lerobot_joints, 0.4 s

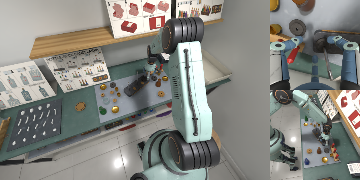R joints 13 44 89 2 40 -101, 542 -132 86, 2 -1 -100, 7 100 -1, 69, tips 0 -43 147, 37 22 146, -37 21 147. Torso joints 307. Base. Head -20 57. Camera 35 186 746, 51 -19 -84, -35 -94 0
{"j1.pos": 13.3, "j2.pos": 43.8, "j3.pos": 89.3, "j4.pos": 1.7, "j5.pos": 40.3, "j6.pos": -100.7, "grip.pos": 49, "thumb_x.pos": 0.0, "thumb_y.pos": -43.0, "thumb_z.pos": 146.7, "index_x.pos": 36.6, "index_y.pos": 21.7, "index_z.pos": 146.3, "middle_x.pos": -36.7, "middle_y.pos": 21.4, "middle_z.pos": 146.6, "t1.pos": 306.5, "forward.pos": 0.0, "left.pos": 0.0, "turn_left.pos": 0.0, "pan.pos": -20.2, "tilt.pos": 57.1}

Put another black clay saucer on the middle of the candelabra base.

{"j1.pos": 19.1, "j2.pos": 48.6, "j3.pos": 85.5, "j4.pos": 2.2, "j5.pos": 37.8, "j6.pos": -114.2, "grip.pos": 49, "thumb_x.pos": 0.0, "thumb_y.pos": -43.3, "thumb_z.pos": 146.7, "index_x.pos": 37.0, "index_y.pos": 21.8, "index_z.pos": 146.4, "middle_x.pos": -37.1, "middle_y.pos": 21.6, "middle_z.pos": 146.7, "t1.pos": 306.4, "forward.pos": 0.0, "left.pos": 0.0, "turn_left.pos": 0.0, "pan.pos": -20.2, "tilt.pos": 57.1}
